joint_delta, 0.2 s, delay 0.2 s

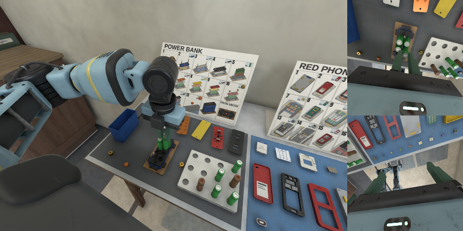R joints 137 70 -80 127 -69 107 -119, 371 -313 229, 0 0 -100, 0 -100 0, 110. L joints 116 47 -80 119 91 -98 75, 444 200 107, 0 1 -100, 7 -100 -1, 17. Torso joints 362. Base. Head 28 43. Camera 203 39 466, 64 34 -68, 47 -88 0

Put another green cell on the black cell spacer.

L485503487503478517499492 B500500500
